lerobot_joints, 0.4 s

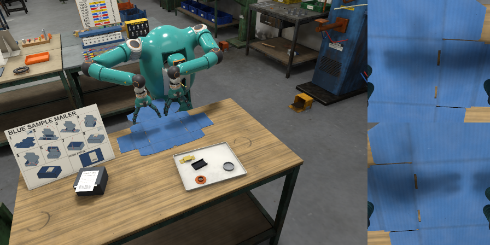R joints 66 80 -63 114 90 -81 -39, 401 -309 923, 1 2 -100, 3 100 2, 126, tips 0 -75 146, 12 74 147, -12 74 147. L joints 92 11 -71 77 83 -89 -9, 408 -123 924, 1 -1 -100, 3 100 -1, 126, tips 0 75 145, 12 -74 147, -12 -74 147. Torso joints 486. Base. Camera 1575 -541 1739, -75 29 -59, 41 91 -7
{"right_j1.pos": 66.5, "right_j2.pos": 80.3, "right_j3.pos": -62.5, "right_j4.pos": 114.4, "right_j5.pos": 89.6, "right_j6.pos": -81.0, "right_j7.pos": -38.8, "right_grip.pos": 100, "right_thumb_x.pos": 0.0, "right_thumb_y.pos": -75.0, "right_thumb_z.pos": 145.5, "right_index_x.pos": 11.5, "right_index_y.pos": 73.7, "right_index_z.pos": 146.7, "right_middle_x.pos": -11.5, "right_middle_y.pos": 73.7, "right_middle_z.pos": 146.7, "left_j1.pos": 92.2, "left_j2.pos": 11.3, "left_j3.pos": -71.5, "left_j4.pos": 76.6, "left_j5.pos": 82.7, "left_j6.pos": -89.5, "left_j7.pos": -8.9, "left_grip.pos": 100, "left_thumb_x.pos": 0.0, "left_thumb_y.pos": 75.1, "left_thumb_z.pos": 145.5, "left_index_x.pos": 11.5, "left_index_y.pos": -74.0, "left_index_z.pos": 146.6, "left_middle_x.pos": -11.5, "left_middle_y.pos": -74.0, "left_middle_z.pos": 146.6, "t1.pos": 485.6, "forward.pos": 0.0, "left.pos": 0.0, "turn_left.pos": 0.0}

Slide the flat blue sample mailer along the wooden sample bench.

{"right_j1.pos": 65.7, "right_j2.pos": 79.9, "right_j3.pos": -62.9, "right_j4.pos": 114.2, "right_j5.pos": 88.7, "right_j6.pos": -80.3, "right_j7.pos": -38.8, "right_grip.pos": 95, "right_thumb_x.pos": 0.0, "right_thumb_y.pos": -66.0, "right_thumb_z.pos": 145.5, "right_index_x.pos": 11.5, "right_index_y.pos": 64.8, "right_index_z.pos": 146.7, "right_middle_x.pos": -11.5, "right_middle_y.pos": 64.7, "right_middle_z.pos": 146.7, "left_j1.pos": 91.5, "left_j2.pos": 10.9, "left_j3.pos": -71.9, "left_j4.pos": 76.3, "left_j5.pos": 82.0, "left_j6.pos": -88.9, "left_j7.pos": -8.9, "left_grip.pos": 95, "left_thumb_x.pos": 0.0, "left_thumb_y.pos": 66.1, "left_thumb_z.pos": 145.5, "left_index_x.pos": 11.5, "left_index_y.pos": -65.0, "left_index_z.pos": 146.6, "left_middle_x.pos": -11.5, "left_middle_y.pos": -65.0, "left_middle_z.pos": 146.6, "t1.pos": 485.6, "forward.pos": 0.0, "left.pos": 0.0, "turn_left.pos": 0.0}
